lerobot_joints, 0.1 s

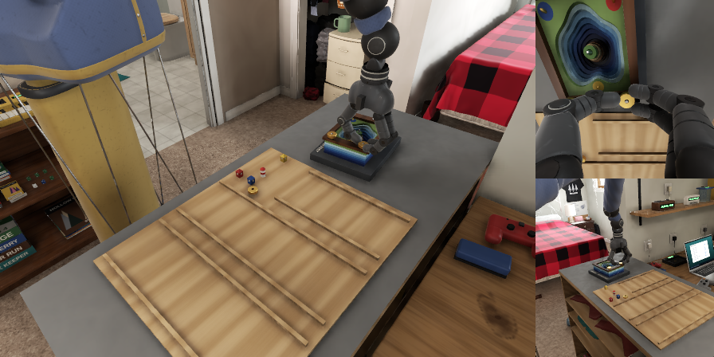R joints 111 -2 -146 84 -34 26 -159, 845 42 937, 0 0 -100, 93 -37 0, 12, tips 0 -17 158, 15 14 159, -15 20 160. Torso joints 809. Camera 953 -728 1438, -35 69 -63, 91 42 -4
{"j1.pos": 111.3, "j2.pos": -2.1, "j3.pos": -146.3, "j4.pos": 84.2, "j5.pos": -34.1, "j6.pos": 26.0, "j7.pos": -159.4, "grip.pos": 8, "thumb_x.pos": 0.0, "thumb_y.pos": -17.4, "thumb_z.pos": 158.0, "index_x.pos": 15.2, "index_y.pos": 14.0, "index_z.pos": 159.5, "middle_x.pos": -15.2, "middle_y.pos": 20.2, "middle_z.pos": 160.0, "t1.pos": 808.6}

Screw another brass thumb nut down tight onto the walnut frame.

{"j1.pos": 110.1, "j2.pos": -0.2, "j3.pos": -143.1, "j4.pos": 84.1, "j5.pos": -37.5, "j6.pos": 24.4, "j7.pos": -156.2, "grip.pos": 0, "thumb_x.pos": 0.0, "thumb_y.pos": -10.4, "thumb_z.pos": 154.0, "index_x.pos": 15.2, "index_y.pos": 8.0, "index_z.pos": 156.5, "middle_x.pos": -15.2, "middle_y.pos": 12.2, "middle_z.pos": 156.0, "t1.pos": 807.4}
